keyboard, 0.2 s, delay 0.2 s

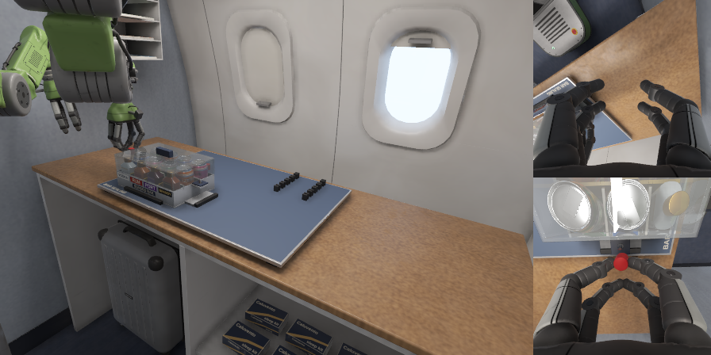R -441 320 977, 0 100 0, -53 0 -85, 14, tips 18 -16 146, 18 14 146, -18 6 146, -18 -4 146. L -629 263 1009, 15 98 8, -46 0 89, 49, tips 19 32 146, 18 -33 146, -18 -33 146, -18 33 146. Base. Camera 435, 2 38 93, 100 -5 0

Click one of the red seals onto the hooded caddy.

R> d4 s3 x14
